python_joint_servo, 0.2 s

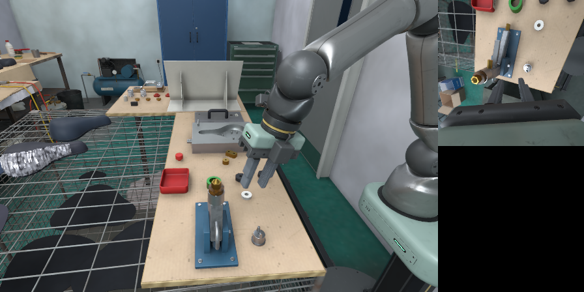R joints 19 19 43 99 -23 56 -74, 560 117 189, 25 -3 -97, -93 -27 -23, 32. Torso joints 477. Base. Camera 671 506 494, -8 -87 -49, -100 8 2
arm.servo_j([0.338, 0.336, 0.742, 1.720, -0.409, 0.974, -1.293])
arm.gripper.move(0.032)
torso.move(0.477)
base.move(0.000, 0.000, 0.000)

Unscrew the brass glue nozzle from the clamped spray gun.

arm.servo_j([0.230, 0.425, 0.648, 1.485, -0.341, 1.208, -0.939])
